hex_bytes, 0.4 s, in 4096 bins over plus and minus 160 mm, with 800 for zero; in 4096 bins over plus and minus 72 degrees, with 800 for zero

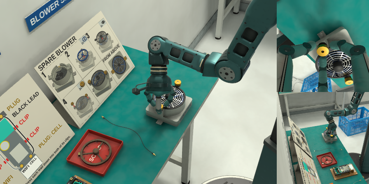R 14 983 913, 0 100 0, 9 0 100, 35, tips 0 -25 152, 22 13 152, -22 13 152. Camera 1076, -5 70 71, 100 7 0

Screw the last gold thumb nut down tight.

7FC7FE800800800800DB68008328007D17EC8018197F2801
